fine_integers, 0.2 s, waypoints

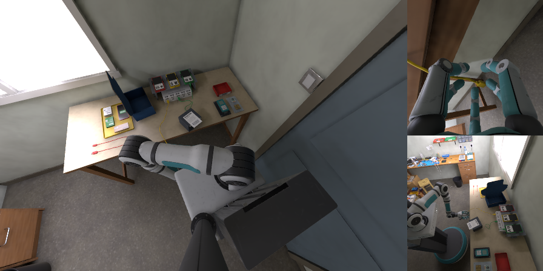R 435 213 737, 92 1 -40, -36 44 -82, 47, tips 0 -32 146, 30 -10 147, 19 25 146, -19 25 146, -30 -10 147. Base. Camera -1 161 1692, 42 -21 -89, -44 -90 0
43506,21326,73654,-10886,17440,-7003,4740,0,-3161,14646,2998,-971,14663,1897,2550,14634,-1895,2544,14601,-2977,-985,14655,0,0,0

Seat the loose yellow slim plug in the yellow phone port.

43978,21317,73357,-10907,17435,-6995,4771,0,-3157,14651,3010,-1031,14638,1927,2573,14646,-1914,2574,14613,-3008,-1007,14667,7,-2,-2
